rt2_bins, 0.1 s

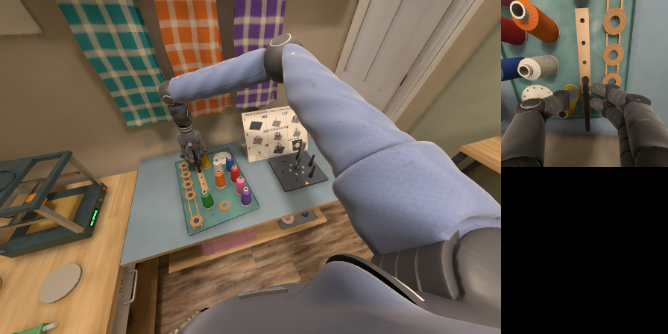R 852 50 132, 0 0 -100, 2 100 0, 23, tips 0 -23 176, 15 22 178, -15 22 178. Base. Camera 134 -29 763, 65 -21 -73, -31 -95 0

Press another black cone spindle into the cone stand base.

0 128 128 115 128 128 128 217 128 128 128 128 128 128 128 128 128 128 128 128
